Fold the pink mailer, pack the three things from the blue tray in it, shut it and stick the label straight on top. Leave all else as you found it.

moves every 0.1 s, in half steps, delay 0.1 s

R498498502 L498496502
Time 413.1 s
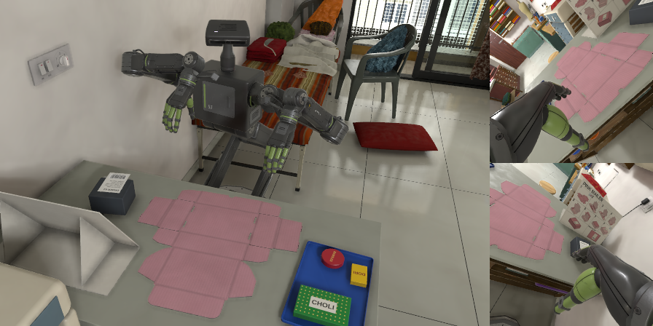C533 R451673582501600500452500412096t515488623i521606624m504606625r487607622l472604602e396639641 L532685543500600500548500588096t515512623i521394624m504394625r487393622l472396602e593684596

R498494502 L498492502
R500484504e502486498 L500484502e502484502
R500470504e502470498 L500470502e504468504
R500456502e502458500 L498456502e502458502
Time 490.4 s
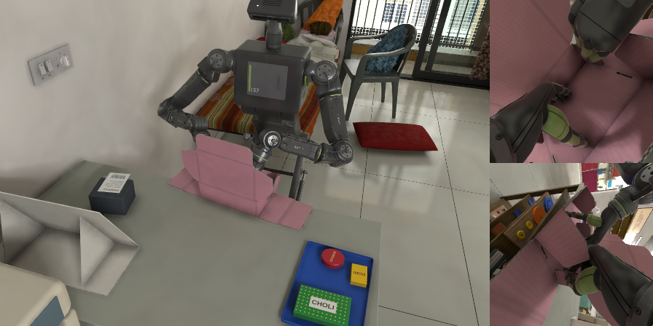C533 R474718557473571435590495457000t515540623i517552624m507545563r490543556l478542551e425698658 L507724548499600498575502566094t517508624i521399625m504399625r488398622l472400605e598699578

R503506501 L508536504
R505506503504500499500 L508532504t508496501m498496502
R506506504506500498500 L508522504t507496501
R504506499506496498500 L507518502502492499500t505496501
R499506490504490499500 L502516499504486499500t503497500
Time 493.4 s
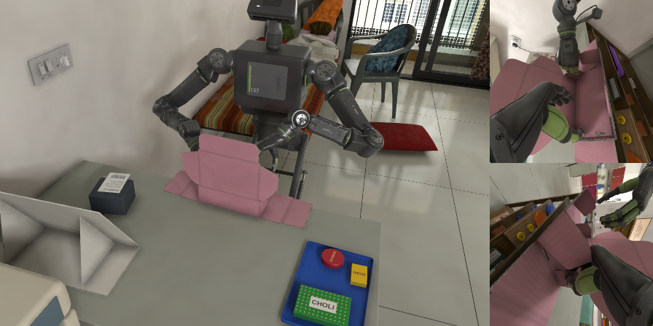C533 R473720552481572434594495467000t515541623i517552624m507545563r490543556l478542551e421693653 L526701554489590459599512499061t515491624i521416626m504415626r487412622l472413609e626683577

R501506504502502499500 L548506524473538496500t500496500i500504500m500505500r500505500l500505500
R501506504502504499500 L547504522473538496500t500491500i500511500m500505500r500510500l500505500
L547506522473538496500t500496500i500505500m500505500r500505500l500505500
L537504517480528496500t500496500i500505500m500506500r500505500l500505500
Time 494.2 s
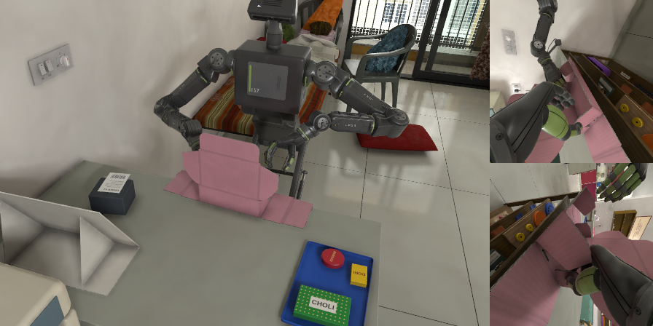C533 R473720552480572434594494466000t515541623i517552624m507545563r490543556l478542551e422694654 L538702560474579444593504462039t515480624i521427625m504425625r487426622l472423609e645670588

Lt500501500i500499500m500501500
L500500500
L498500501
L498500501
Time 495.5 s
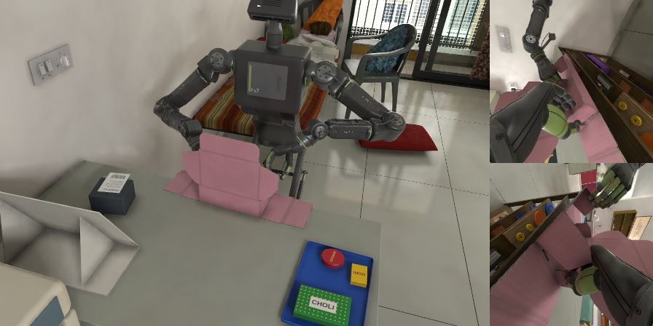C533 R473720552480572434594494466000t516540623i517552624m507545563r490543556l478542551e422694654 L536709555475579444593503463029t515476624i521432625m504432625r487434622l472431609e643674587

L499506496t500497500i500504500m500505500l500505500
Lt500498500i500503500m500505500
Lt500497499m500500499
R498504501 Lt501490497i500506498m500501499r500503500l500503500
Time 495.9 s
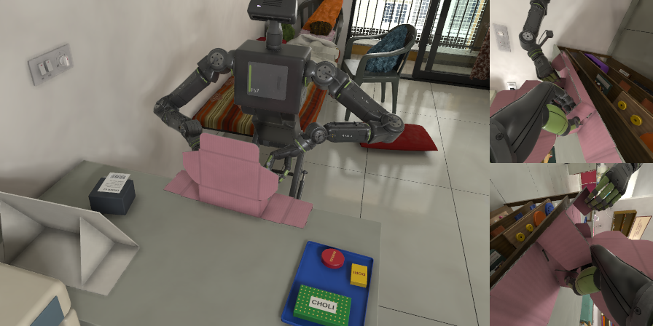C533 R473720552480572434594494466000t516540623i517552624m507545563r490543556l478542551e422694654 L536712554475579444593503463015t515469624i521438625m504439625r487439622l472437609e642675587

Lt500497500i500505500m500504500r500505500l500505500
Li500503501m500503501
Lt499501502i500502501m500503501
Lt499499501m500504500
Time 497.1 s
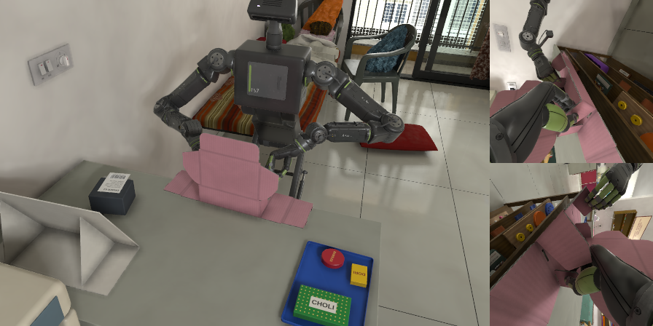C533 R473720552480572434594494466000t516540623i517552624m507545563r490543556l478542551e422694654 L536711554475579444593503463000t516460623i521447625m504447624r487448623l472448609e642675587

L498500492510500497500
L494500487520500491500i499513494
L491500480528500489500
L491502478532500488500
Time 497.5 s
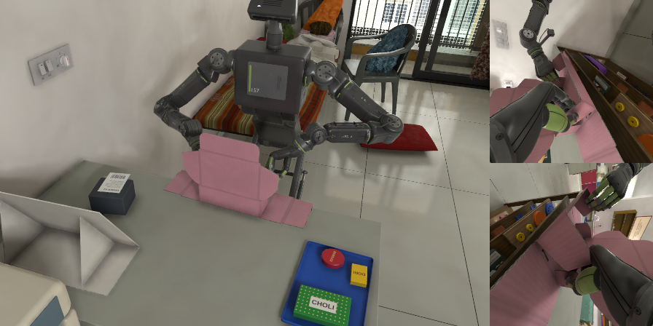C533 R473720552480572434594494466000t516540623i517552624m507545563r490543556l478542551e422694654 L535712552478585452593503463000t516460623i522447625m504447624r487449622l473449609e638675582

L491502478534500487500
L491504478534500487500
L491506478533500485500
L491508480533502485500
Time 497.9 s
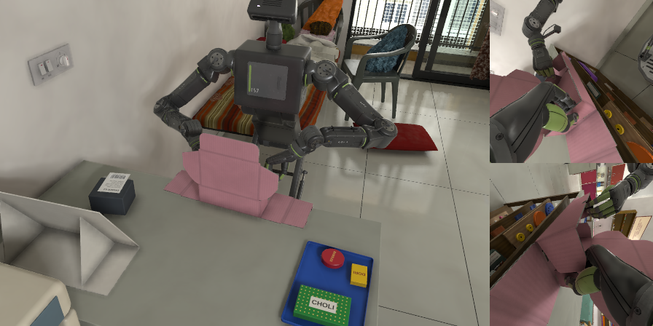C533 R473720552480572434594494466000t516540623i517552624m507545563r490543556l478542551e422694654 L533713548487596475593503463000t516460623i523447625m504447624r488449622l473449609e629676574

L491510480534500487500
R500506500500502500500 L492508482532500488500
R506506494491502499500 L496506493518496492500t500481492i497514494
R515508487484504495500 L500502506506492498500
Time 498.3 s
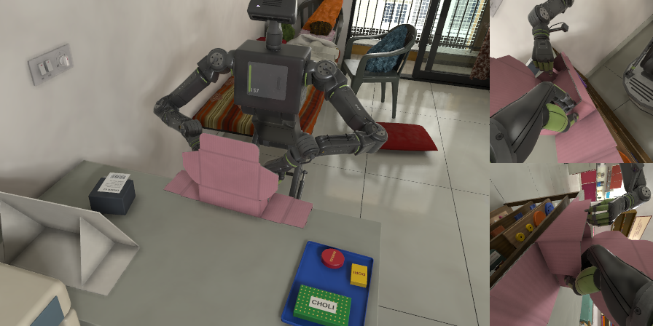C533 R473720552480571433594493465000t516540623i517552624m507545563r490543556l478542551e423695655 L532714544496600499593503463000t516460623i523447625m504447624r488449622l473449609e620676569

R518508484479504494500 L502500514500490500500
R518508484479504494500 L502500514500492500500
R511506490486502496500 L501500508500494500500
R503506497
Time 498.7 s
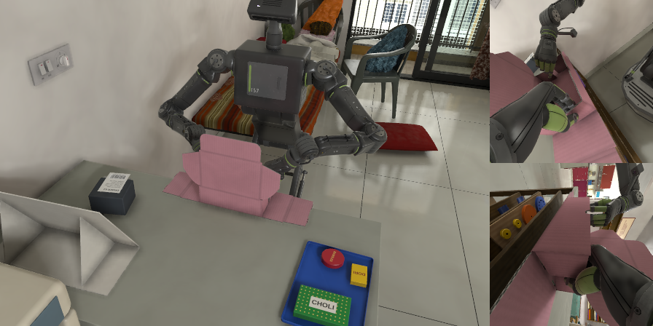C533 R477720548481561423592484465000t516540623i517553624m507545563r490543556l478542551e428700657 L532714547497600500595503469000t516460623i522448625m504447624r488449622l473449609e622676570

Rt503517493
hold
R500506500t504521491i505476487 Lt502476489i498516493r501505498
R500516500500500500500t505527487i507470482 Lt503470485i497519491m500505498r501506497
R501526502499500503500t505528486i507469481 Lt503469484i496520490
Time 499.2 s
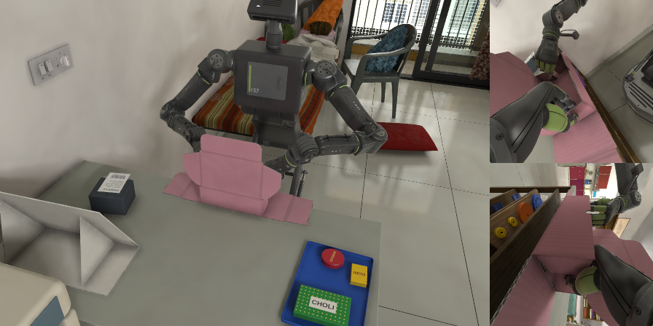C533 R477720548481560422592484465000t516540623i517553624m507545563r490543556l478542551e428700657 L532714547497600500595503470000t516460623i523448625m504447624r488449622l473449609e622676570

R499530503t505527486 L501500502t502468484i495521489m501506498l500501500
R499536503501500504500i507469480
R499536503t504528485i506470482
hold
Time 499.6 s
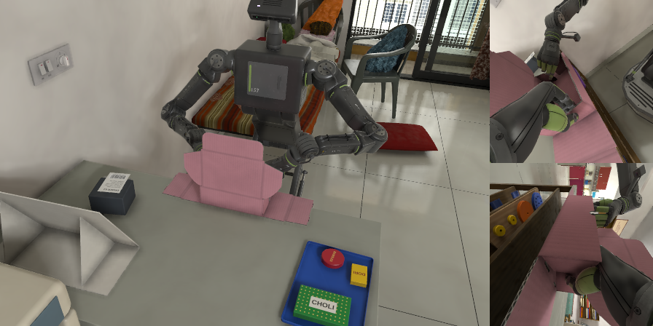C533 R477721548480557420593484466000t514542622i516553624m506545563r490543556l478542551e429701659 L532714547496600499595503470000t516460623i521448625m505448624r488449622l472449609e622676570

hold
hold
R499534503 Lt502475489i499516493m500504498r501504498
R498536501 Lt501491497i499506498m500501499r500501499
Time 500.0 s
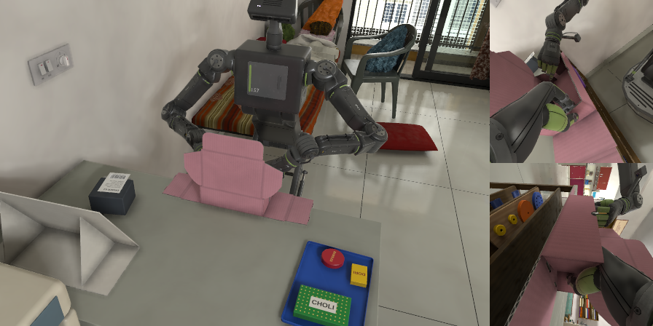C533 R477722548480557420593484466000t513543621i516555625m506545563r490543556l478542551e429701659 L532715547496600499595503470000t515460623i521448625m505448624r488449622l472450609e622676570

Lt500501500i502499500m500499500r500499500l500499500
R497536503 Lt501503500i503497500m500497500r500497500l500496500
L499500498t501504500i501494500m500495500r500496500l500495500
Lt500509500i501487500m500490500r500487500l500487500
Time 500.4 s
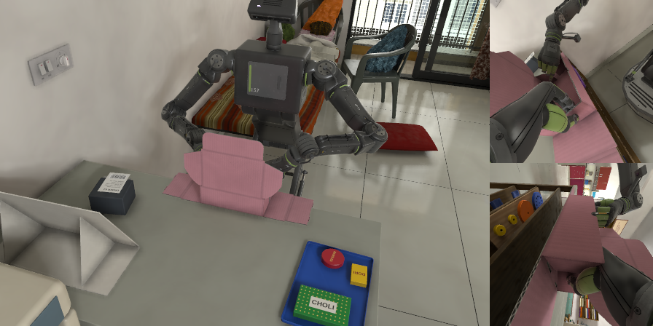C533 R477722548481557420593484466000t512544621i516555625m506545563r490543556l478542551e429701659 L532715547496600499595503470004t515464624i520445625m505445624r488446622l473446609e622676570

Li501491500r500489500l500490500
Lt500505500m499494501
Ll500495500
L499496498t500506500i500494500m499493500r500494500l500491500
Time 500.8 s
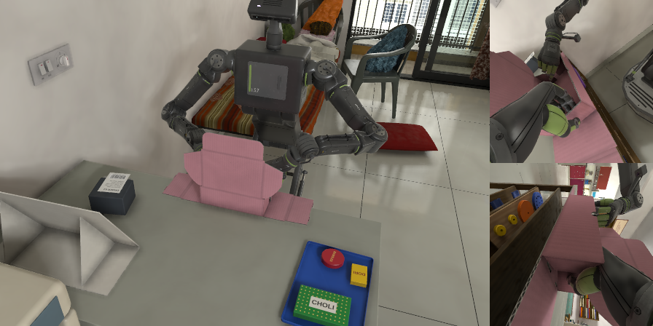C533 R477722548480557420592484466000t512544621i516555625m506545563r490543556l478542551e429701659 L532715547496600499595503470020t515471624i521436625m504436625r488435622l472436609e622676570

L501472502497494505500t500507500i500492500m500492500r500492500l500490500e515484501
L501448504497488509500i500495500m500495500r500495500l500494500
L497440503496480514500t500510500i500490500m500490500r500490500l500490500
L488444502497472518500t500506500i500495500m500494500r500494500l500494500
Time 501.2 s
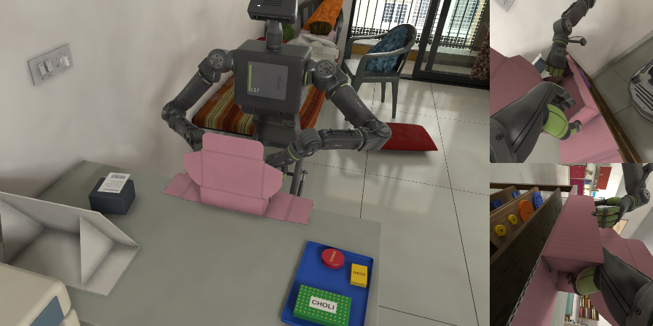C533 R477722548480557420592484466000t512544621i516555625m506545563r490543556l478542551e429701659 L532707548492600497597507476034t515477624i521429625m504429625r488428622l472426609e625674571

L479454499501464521500t500511500i500490500m500490500r500490500l501493500
L468466493502460525500t500505500i500496500m500496500r500496500l500496500
L466474492502458525500t500509500i500491500m500492500r500491500l500491500
L464476493502456525500t500504500i500496500m500496500r500496500l500495500
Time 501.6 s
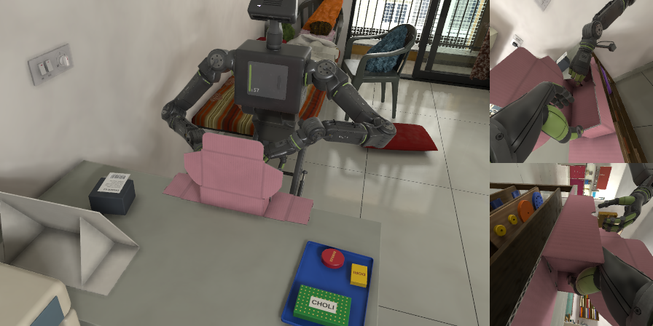C533 R477722548480557420592484466000t512544621i516555625m506545563r490543556l478542551e429701659 L527698547477597492597523503053t515487624i521419625m504419625r488419622l473417610e630673574

L463478491502458525500t500508500i500492500m500492500r500492500l500493498
L461478483502462525500t500504500i500496500m500496500r500496500l500497499
L464480461499472523500t500505500i500495500m500495500r500495500l500497499
L470488440497486522500
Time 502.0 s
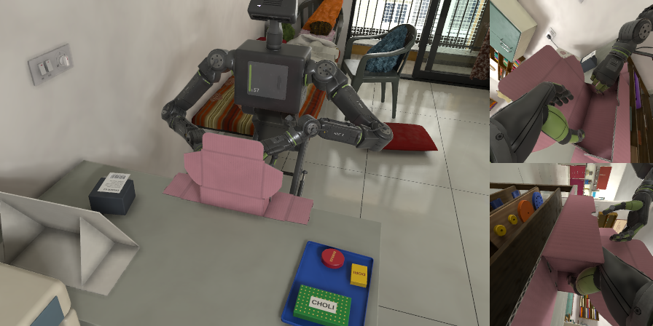C533 R477722548480557420592484466000t512544621i516555625m506545563r490543556l478542551e429701659 L518692544463591485586540531068t515495624i522411625m504412625r487411622l472409608e629678576

L475500430494496519500
L478508433492498515500
L484508451495498510500l499499500
L494504475497500505500
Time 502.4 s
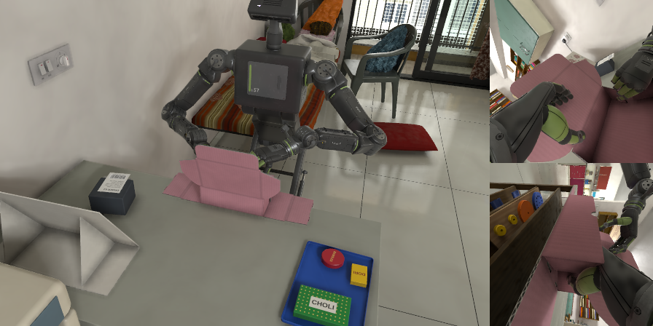C533 R477722548480557420592484466000t512544621i516555625m506545563r490543556l478542551e429701659 L513692530452585479578553533073t515497624i522409625m504409625r488409622l475411609e624682575

L504500513501500497500
L517496545505500488500t500502500i499499500m500498500r499497499l498497499
L536494560508502485500l498497499
L555496560508504485500t500505500i500495500m500495500r500495500l498495498
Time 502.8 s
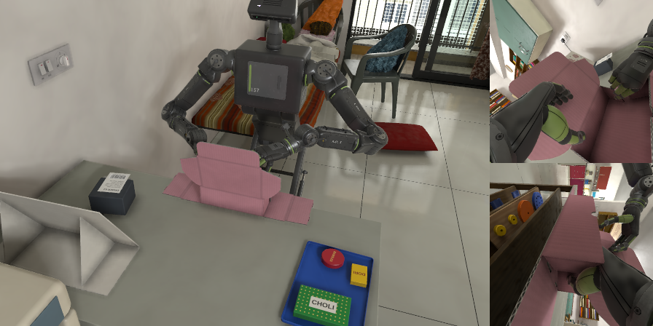C533 R477722548480557420592484466000t512544621i516555625m506545563r490543556l478542551e429701659 L515692535455587480580549533074t515498624i521409625m504408625r487408622l473408608e625682575

L576502538505508490500l499495498
L590508513503512495500t500504500i500495500m500496500r500496500l500496498
L597508500503514497500t500504500i500496500m500496500r500496500l500496498
L599510499503512497500t500505500i500496500m500495500r500495500l500497498
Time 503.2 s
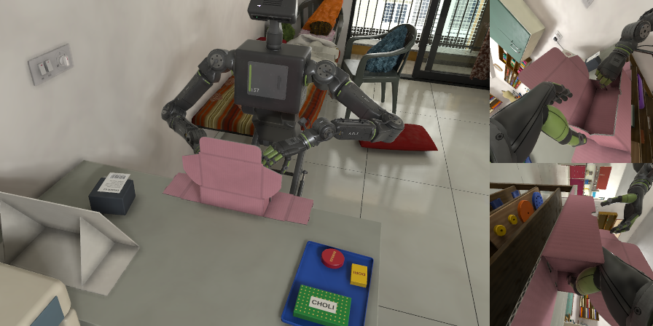C533 R477722548480557420592484466000t512544621i516555625m506545563r490543556l478542551e429701659 L536693542459590486586543528086t515504624i521402625m504403625r487402622l472402605e644668585

L596508498502512499500t500505500i500496500m500494500r500495500l500497499
L596508498502512499500t500504500i500496500m500495500r500496500
L596510498501514497500t500505499i500495499m500494500r500495500l500497499
L588508499499514498500m500496500l500497498
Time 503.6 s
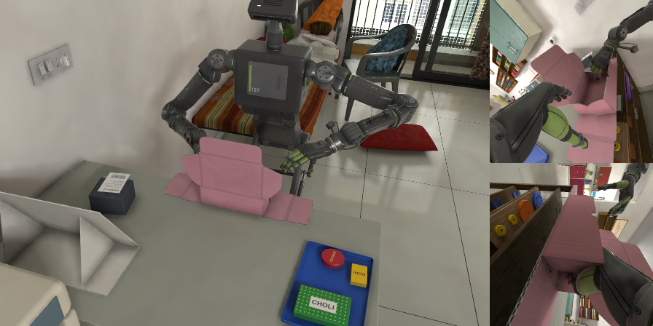C533 R477722548480557420593484466000t512544621i516555625m506545563r490543556l478542551e429701659 L555695542459591490588542521096t515509624i521397625m504397625r487397622l472399604e654658595

L552502498
L514500498
hold
hold
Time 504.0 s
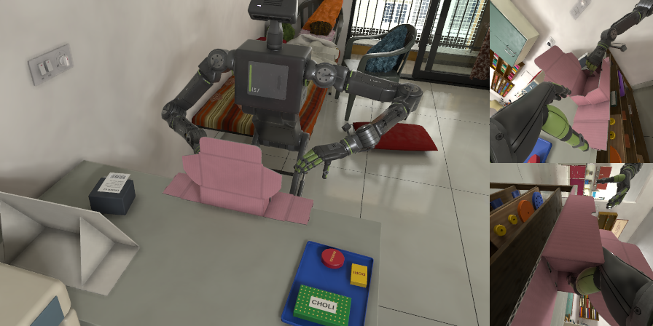C533 R477722548480557420593484466000t512544621i516555625m506545563r490543556l478542551e429701659 L565695542459591491589542517096t515512623i521394624m504394625r487393622l473399604e658650600

hold
hold
L495500497
L494500496
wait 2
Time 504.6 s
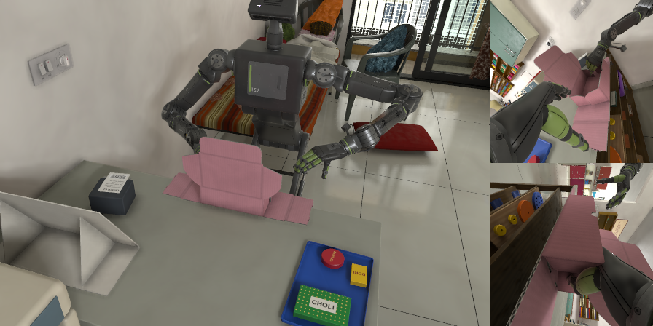C533 R477722548480557420593484466000t512544621i516555625m506545563r490543556l478542551e429701659 L564695542459591491589542517096t515512623i521394624m504394625r487393622l473399604e658650600

hold
hold
Le498512501
L496500499e500524506
Le497528505
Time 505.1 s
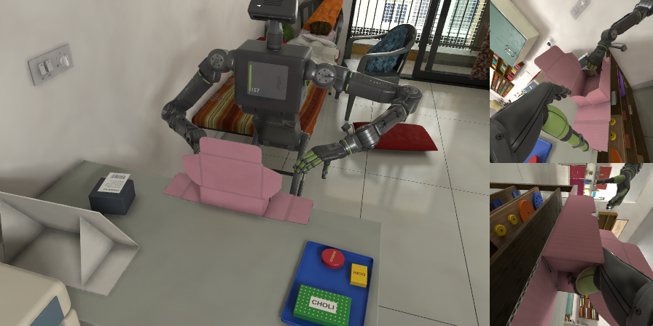C533 R477722548480557420593484466000t512544621i516555625m506545563r490543556l478542551e429701659 L564695542459591491589542517096t515512623i521394624m504394625r487393622l473399604e657651600

Le498530507
Le496536508
Le492548509
Le489556510
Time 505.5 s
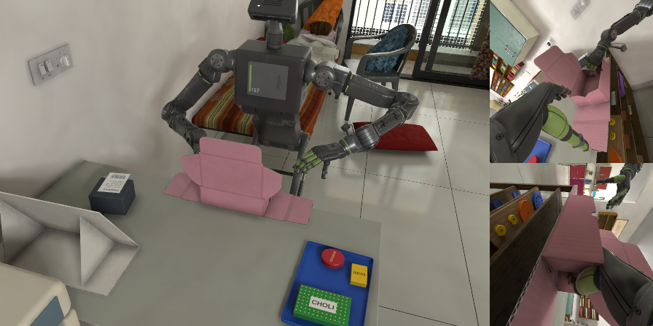C533 R477722548480557420592484466000t512544621i516555625m506545563r490543556l478542551e429701659 L564695542459591491589542517096t515512623i521394624m504394625r487393622l473399604e657658602

Le484560507
hold
hold
hold
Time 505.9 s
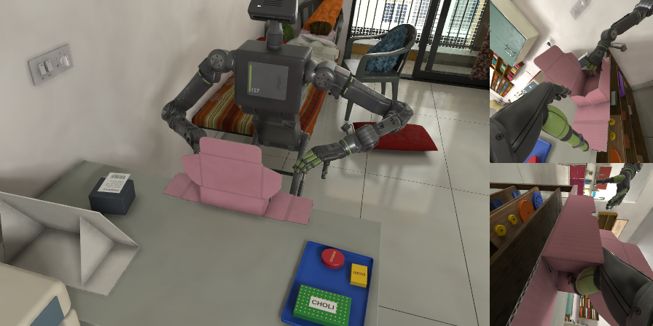C533 R477722548480557420592484466000t512544621i516555625m506545563r490543556l478542551e429702659 L565695542459591491589542517096t515512623i521394624m504394625r487393622l473399604e654669603

hold
L513524508499500509500e493546536
L533546519497498518500e484588575
L546560525496494520500e479590591
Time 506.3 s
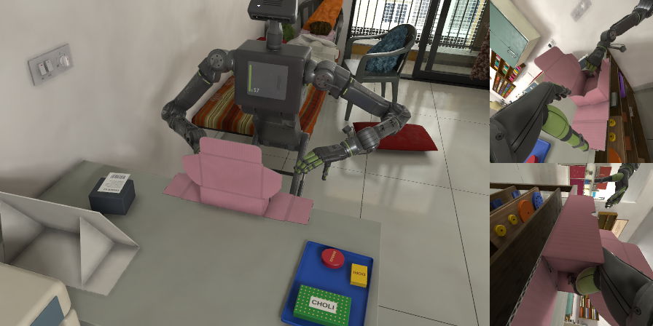C533 R477722548480557420592484466000t512544621i516555625m506545563r490543556l478542551e429701659 L567699544455589490587546517096t515512623i521394624m504394625r487393622l473399604e654673606

L554568529495492523500
L564582534495492529500e453586608
R498536501506500500500 L569592536493492532500e438580600
L565596538493492532500
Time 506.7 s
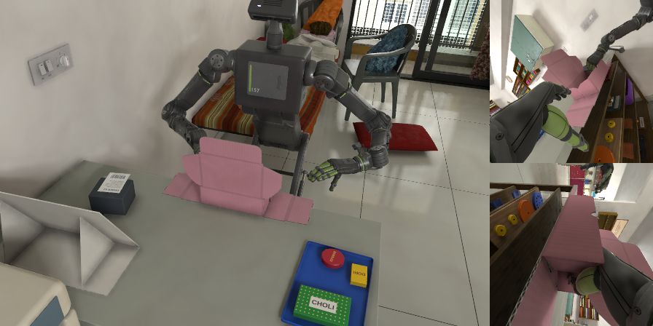C533 R477722548480557420592484466000t512544621i516555625m506545563r490543556l478542551e429701659 L580714551439577483575564520096t515512623i521394624m504394625r487393622l473399604e647692628

L543600530494492527500
L514604517494492521500
R496534501507498502500 L484600501495492516500
L468592492496492512500
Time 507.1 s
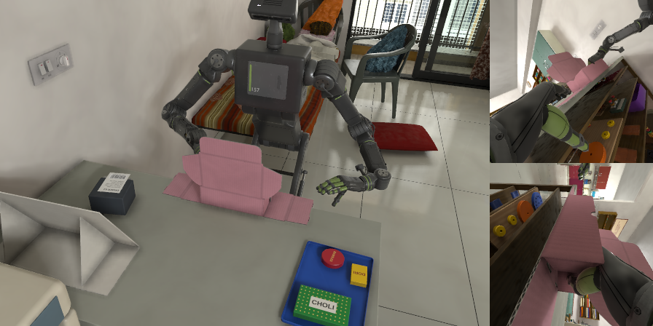C533 R478722548481558421592483466000t512544621i516555625m506545563r490543556l478542551e429701658 L587735556426563475559578520096t515512623i521394624m504394625r487393622l473399604e633705640

R498534501507500502500 L447560473498494507500e456530474
L428520454t500499500i500501500m500501500
L444478457501502497500
L479442475503504495500t500498501i500502501m500503500r500502500l499498499
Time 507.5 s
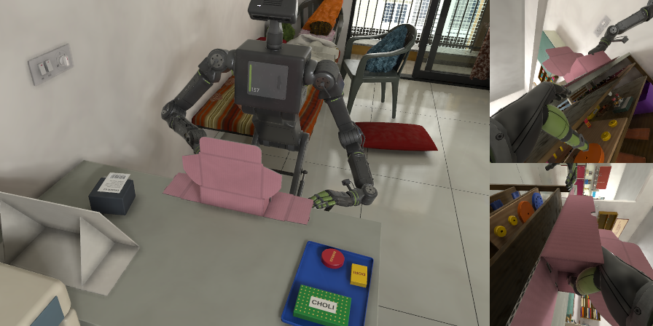C533 R477722548481558421592483465000t512544621i516555625m506545563r490543556l478542551e429701658 L574745549424558472555581521096t515512623i521395624m504394625r487393622l473399604e622712634

L499424485502506493500
L496420487504510492500t500497501i500503501m500503500r500503500l499500500
L484422482503514491500t500498501e543472469
L470426480503520489500t500497501m500502500r500502500l500501501
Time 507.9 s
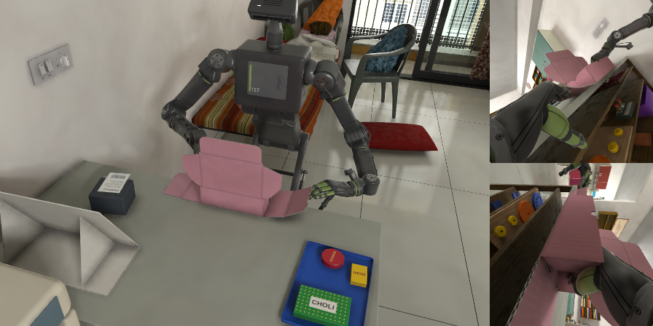C533 R478722548481558421592483465000t512544621i516555625m506546563r490543556l478542551e429701658 L572727546426564479561577518095t515509624i521398625m504399626r487397622l472400605e630708629

L461430477503524489500t500495502i500502501m500500499r500502500
L456434474502524487500t500490502i500504501m500501500r500504500l500501500
L450440470502526487500t501480502i500509502m500503500
R497534503 L445448467502528487500t501471501i499513502m500506501r500504500l500502501
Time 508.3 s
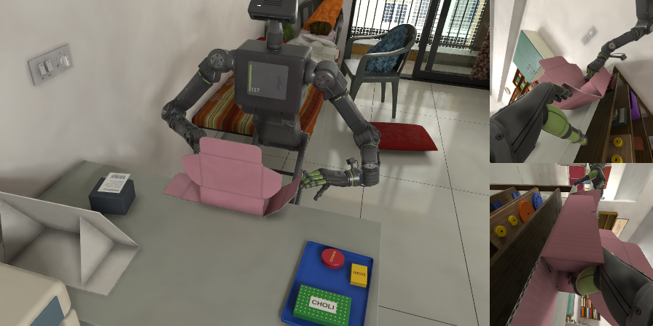C533 R478722548481558421592483465000t512544621i516555625m506545563r490543556l478542551e429701658 L565714542430571492570571508085t515501626i521402627m504401625r487400622l472401605e634703618

L440456465503530489500t501473499i499513501m500507500
L434466465501530491500t501479497i500512500m500506500r500503500l500502501
L428472467498530494500t499520498i501496498m500502500r500507500l500504502
L425476470499530496500t499519499i501500497m500508499r500513500l500507503
